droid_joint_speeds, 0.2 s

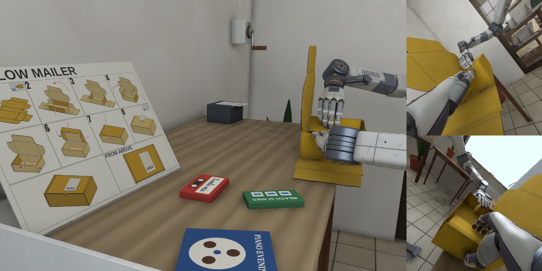R joints 51 34 -45 81 101 -77 -63, 558 -104 837, -1 26 -96, -5 96 26, 60, tips 15 11 124, 21 84 125, 4 88 125, -12 84 122, -27 83 109. L joints 37 49 -51 87 128 -51 -83, 534 148 780, 12 -53 -84, -16 83 -54, 30, tips 56 -103 75, 26 -144 96, 4 -153 102, -18 -145 97, -40 -124 83. Torso joints 613. Base. Camera 483 1091 1079, 40 -89 -24, -91 -41 0

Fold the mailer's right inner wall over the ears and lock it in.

[0.10, -0.02, -0.15, 0.02, -0.23, -0.04, 0.14, 0.40, 0.000, 0.008, 0.000, 0.000, 0.000, 0.000, 0.000, 0.000, 0.000, 0.000, -0.017, 0.000, 0.000, -0.016, -0.001, 0.00, 0.00, 0.01, -0.02, 0.01, -0.01, -0.02, 0.71, -0.005, -0.003, 0.000, 0.000, 0.000, 0.000, 0.000, 0.000, 0.000, 0.000, 0.000, 0.000, 0.000, 0.000, 0.000, 0.000, 0.000, 0.000, 0.00]
